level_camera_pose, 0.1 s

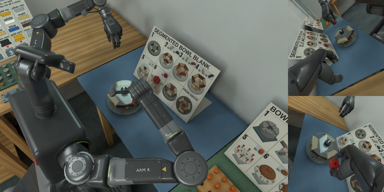R -39 789 587, 0 100 0, -7 0 100, 23, tips 16 21 124, 15 73 125, 7 45 63, -10 43 56, -22 42 51. L -175 766 958, 0 100 1, -59 -1 81, 48, tips 15 -15 125, 23 -78 126, 6 -79 126, -10 -40 66, -21 -39 60. Base. Camera 931, -1 79 61, 100 1 0
R490697397500600500493500600023t500500500i500500500m500500500r500500500l500500500 L456691489500600501441499581048t500500500i500500500m500500500r500500500l500500500 B500500500

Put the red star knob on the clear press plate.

R485695406500600500493500600007t501514497i502487497l501500500 L456692489500600501441499581048l500500499
